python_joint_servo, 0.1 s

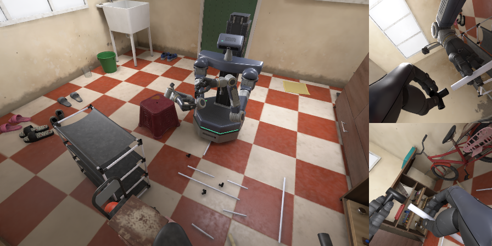R joints -20 60 47 81 50 -108 38, 550 -42 654, -31 95 4, 94 32 -13, 7, tips 15 35 124, 24 57 125, 7 57 125, -10 43 56, -22 42 51. L joints 1 66 -21 107 42 -75 -73, 537 -31 749, 97 -20 -16, 19 98 -7, 7, tips 16 -34 124, 25 -55 126, 6 -56 125, -10 -43 56, -22 -42 51. Torso joints 26. Base. Camera 1480 359 1392, -66 -34 -67, -47 88 1
right.servo_j([-0.351, 1.043, 0.829, 1.421, 0.874, -1.877, 0.670])
right.gripper.move(0.007)
right.move_thumb(0.015, 0.035, 0.124)
right.move_index(0.024, 0.057, 0.125)
right.move_middle(0.007, 0.057, 0.125)
right.move_ring(-0.010, 0.043, 0.056)
right.move_little(-0.022, 0.042, 0.051)
left.servo_j([0.021, 1.149, -0.367, 1.864, 0.728, -1.315, -1.270])
left.gripper.move(0.007)
left.move_thumb(0.016, -0.034, 0.124)
left.move_index(0.025, -0.055, 0.126)
left.move_middle(0.006, -0.056, 0.125)
left.move_ring(-0.010, -0.043, 0.056)
left.move_little(-0.022, -0.042, 0.051)
torso.move(0.026)
base.move(0.000, 0.000, 0.000)

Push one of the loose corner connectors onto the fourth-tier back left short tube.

right.gripper.move(0.000)
right.move_thumb(0.017, 0.053, 0.118)
right.move_index(0.022, 0.049, 0.122)
right.move_middle(0.005, 0.048, 0.121)
right.move_ring(-0.011, 0.043, 0.056)
left.servo_j([0.025, 1.132, -0.367, 1.879, 0.727, -1.311, -1.269])
left.gripper.move(0.000)
left.move_thumb(0.018, -0.054, 0.117)
left.move_index(0.021, -0.043, 0.120)
left.move_middle(0.005, -0.046, 0.120)
left.move_ring(-0.011, -0.043, 0.056)
left.move_little(-0.021, -0.041, 0.051)
